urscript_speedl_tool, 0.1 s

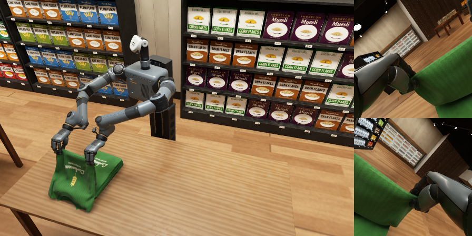R -691 1003 1012, -17 90 -40, -36 -43 -83, 2, tips 9 33 123, 24 50 125, 6 54 128, -13 47 121. L -494 1003 929, -17 90 -40, 36 43 83, 2, tips 19 -32 124, 24 -50 125, 6 -51 126, -13 -48 121. Base. Camera 1253, 0 60 80, 100 0 0

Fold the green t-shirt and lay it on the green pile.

speedl(in_tool([-0.004, -0.131, 0.038, 0.13, -0.03, -0.03]), a=5) # right
rq_move(255) # right
set_thumb([0.000, 0.000, 0.000]) # right
set_index([0.000, 0.000, 0.000]) # right
set_middle([0.000, 0.000, 0.000]) # right
set_ring([0.000, 0.000, 0.000]) # right
speedl(in_tool([0.009, 0.132, 0.041, -0.16, 0.05, -0.03]), a=5) # left
rq_move(255) # left
set_thumb([0.000, 0.000, 0.000]) # left
set_index([0.000, 0.000, 0.000]) # left
set_middle([0.000, 0.000, 0.000]) # left
set_ring([0.000, 0.000, 0.000]) # left
set_base([0.000, 0.000, 0.00])
